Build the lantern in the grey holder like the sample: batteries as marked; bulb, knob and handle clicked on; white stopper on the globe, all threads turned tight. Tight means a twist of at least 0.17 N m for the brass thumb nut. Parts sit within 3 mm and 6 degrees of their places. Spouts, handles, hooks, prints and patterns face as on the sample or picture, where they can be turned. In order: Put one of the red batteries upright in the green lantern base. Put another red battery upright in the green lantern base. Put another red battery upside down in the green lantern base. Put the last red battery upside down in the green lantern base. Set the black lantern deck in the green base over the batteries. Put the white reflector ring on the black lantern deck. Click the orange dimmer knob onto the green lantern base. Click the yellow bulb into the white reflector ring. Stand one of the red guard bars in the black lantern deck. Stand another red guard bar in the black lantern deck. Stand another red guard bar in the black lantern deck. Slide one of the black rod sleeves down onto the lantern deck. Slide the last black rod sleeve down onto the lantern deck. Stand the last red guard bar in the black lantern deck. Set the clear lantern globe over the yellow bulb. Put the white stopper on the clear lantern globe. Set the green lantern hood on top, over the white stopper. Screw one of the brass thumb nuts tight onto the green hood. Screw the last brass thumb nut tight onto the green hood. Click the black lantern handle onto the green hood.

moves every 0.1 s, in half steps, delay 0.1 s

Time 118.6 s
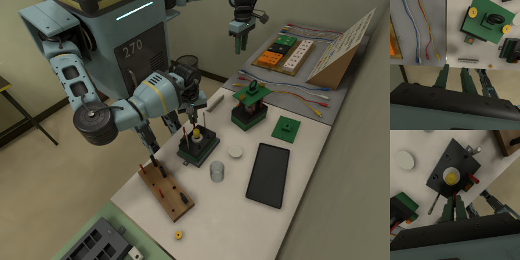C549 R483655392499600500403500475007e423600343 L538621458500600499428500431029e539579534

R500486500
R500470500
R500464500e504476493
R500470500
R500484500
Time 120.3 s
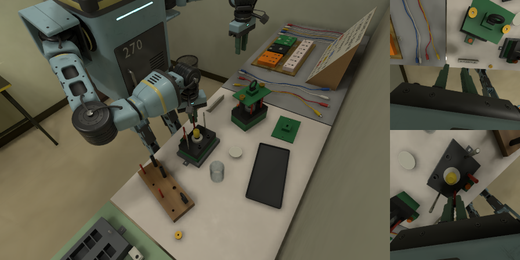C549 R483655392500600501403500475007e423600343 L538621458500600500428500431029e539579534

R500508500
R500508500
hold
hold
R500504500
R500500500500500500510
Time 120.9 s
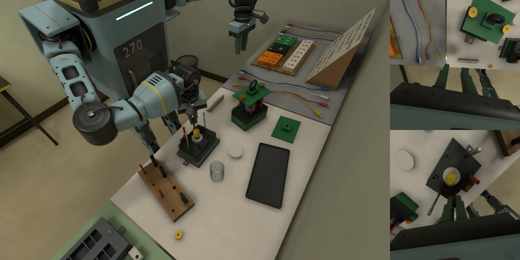C549 R483656392500600500403500475007e423600343 L538621458500600500428500431029e539579534

R500500500500500500508
R500498500
hold
hold
hold
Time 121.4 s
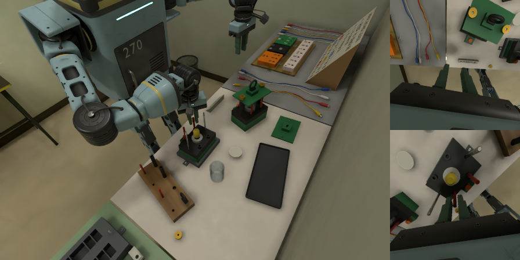C549 R483656392500600500403500475015e423600343 L538621458500600499428500431029e539579534

hold
hold
hold
hold
hold
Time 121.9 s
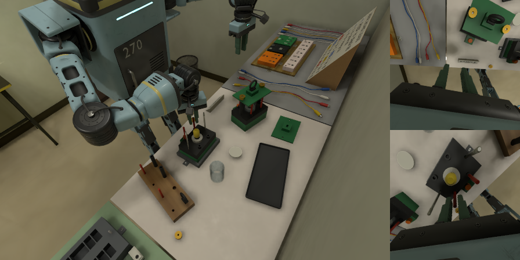C549 R483656392500600500403500475015e423600343 L538621458500600500428500431029e539579534

hold
hold
hold
hold
hold
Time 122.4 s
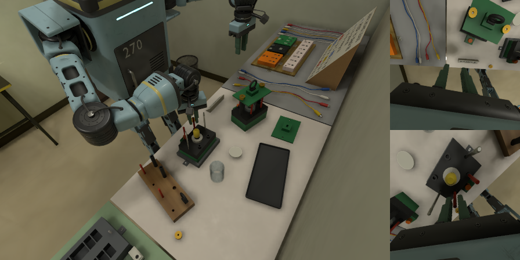C549 R483656392500600500403500475015e423600343 L538621458500600500428500431029e539579534

hold
hold
R500478500
R497456497
R482452485
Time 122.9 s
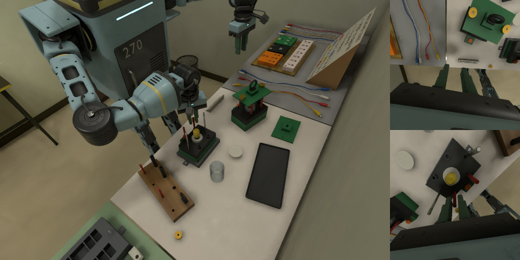C549 R483652392500600500403500475015e423598342 L538621458500600500428500431029e539579534

R459464468500500500503
R436480445e428478459
R421496432
R412504430
R411508428
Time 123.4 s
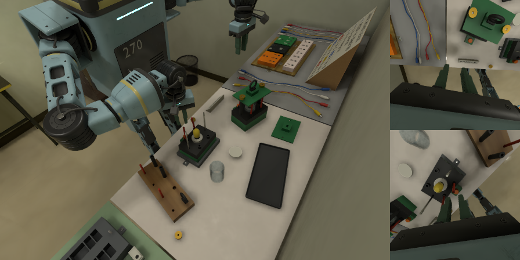C549 R468646379501600500403501475018e402594332 L538621458500600499428500431029e539579534

R413508428
R413508428499500501503
R412512430
R413520428500500500503
R419538434500500500500e398474512
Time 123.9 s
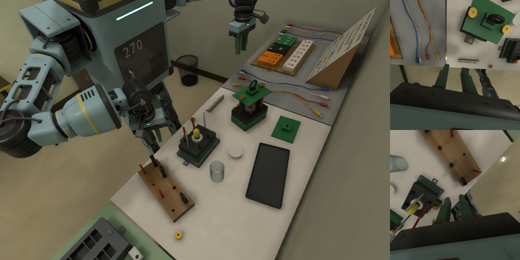C549 R445649360501600500403501475022e370589330 L538621458500600499428500431029e539579534

R430552442
R456556465
R482552485
R496532496
R500510500
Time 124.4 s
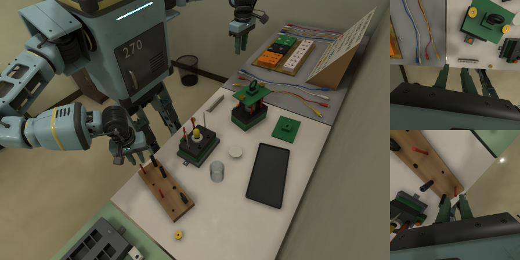C549 R432662350501600501403501475022e359588332 L538621458500600500428500431029e539579534

hold
hold
R499516501497500500500
R499530501497502500500
R499536501
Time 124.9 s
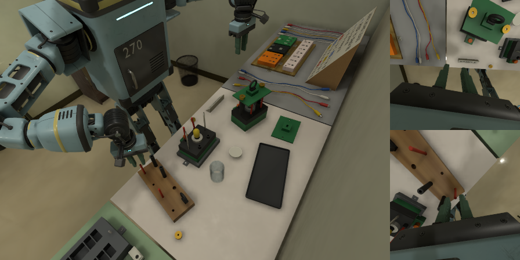C549 R432665350501600500403500475022e360589332 L538621458500600500428500431029e539579534

R500532500
R500520500
hold
hold
R500498500500500500494
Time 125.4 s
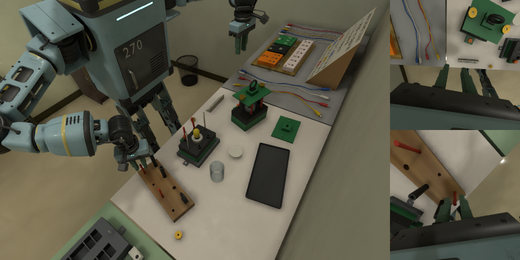C549 R432670350501600499403500476022e360591332 L538621458500600500428500431029e539579534

hold
R500500500500500500494
hold
R500500500500500500497
hold
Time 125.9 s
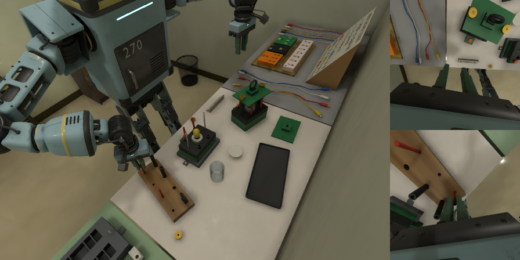C549 R432670350501600499403500476007e360591332 L538621458500600500428500431029e539579534

hold
hold
R500480500500500500497
R500456500
R506436500500500500504
R513426501
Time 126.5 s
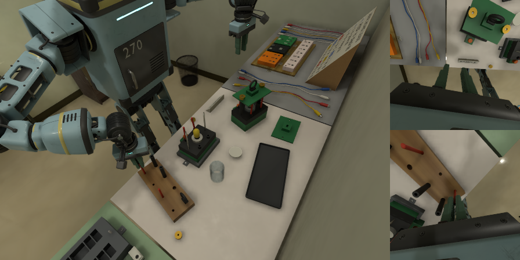C549 R432664350501600499403500476006e359588332 L538621458500600500428500431029e539579534

R534420500
R557424500e551486486
R581442498
R596462500
R602482505
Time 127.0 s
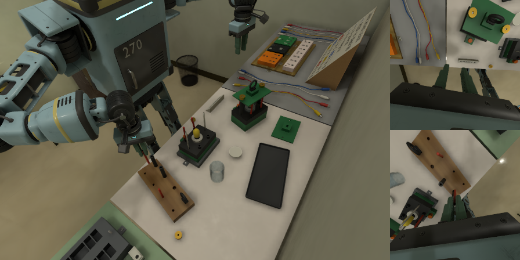C549 R446645350500600499403500476006e374586329 L538621458500600500428500431029e539579534

R605492511
R602496525
R598498541
R591496553e602506519
R586496563e596502525
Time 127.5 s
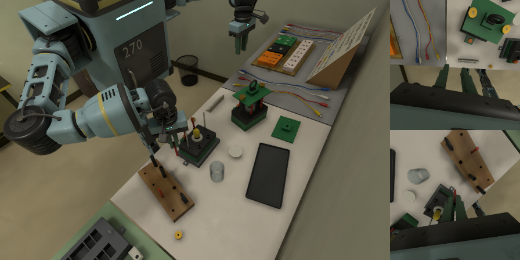C549 R473643357500600499403500476006e403590332 L538621458500600500428500431029e539579534

R579496570e593504531
R574498576e589506538
R567506578e582510542
R560510573501498499500e572508544
R538524549
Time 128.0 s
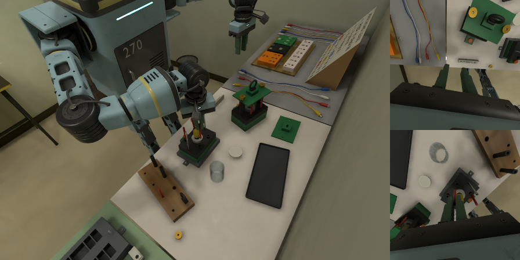C549 R493643377500600499403500475006e426591342 L538621458500600500428500431029e539579534

R518532524
R504524507
hold
hold
hold
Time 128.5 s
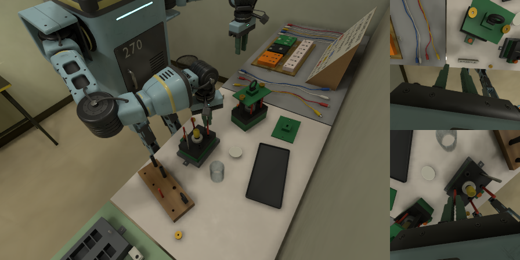C549 R497648382501600499403500475006e429594344 L538621458500600500428500431029e539579534

R499510501499500501500
R500518503
R500522503
R500518500499500499500
R500518500
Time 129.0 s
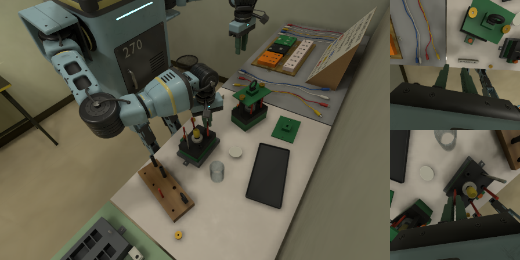C549 R497652382500600498403500475006e429596345 L538621458500600500428500431029e539579534

R500516500
R500512500
hold
hold
R499504499500500500510
R499504499500500500508
